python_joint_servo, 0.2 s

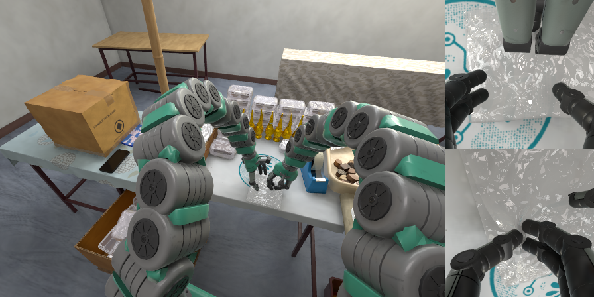R joints -28 16 11 21 -5 15 -73, 624 35 20, 0 20 -98, 3 98 20, 0, tips 0 -5 144, 12 10 147, -12 9 147. L joints -19 14 23 22 -14 14 -7, 636 107 21, 4 -39 -92, -100 2 -6, 73, tips 0 46 145, 12 -45 147, -12 -44 146. Camera 27 32 748, 68 28 -67, 38 -92 0
right.servo_j([-0.494, 0.275, 0.194, 0.371, -0.084, 0.253, -1.283])
right.gripper.move(0.000)
right.move_thumb(0.000, -0.005, 0.144)
right.move_index(0.012, 0.010, 0.147)
right.move_middle(-0.012, 0.009, 0.147)
left.servo_j([-0.327, 0.248, 0.408, 0.388, -0.249, 0.248, -0.121])
left.gripper.move(0.073)
left.move_thumb(0.000, 0.046, 0.145)
left.move_index(0.012, -0.045, 0.147)
left.move_middle(-0.012, -0.044, 0.146)

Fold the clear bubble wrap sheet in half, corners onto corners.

right.servo_j([-0.494, 0.278, 0.194, 0.371, -0.086, 0.251, -1.284])
right.move_thumb(0.000, 0.009, 0.137)
right.move_index(0.012, -0.004, 0.141)
right.move_middle(-0.012, -0.005, 0.141)
left.servo_j([-0.314, 0.250, 0.413, 0.386, -0.260, 0.250, -0.138])
left.gripper.move(0.074)
left.move_thumb(0.000, 0.046, 0.146)
left.move_middle(-0.012, -0.045, 0.146)
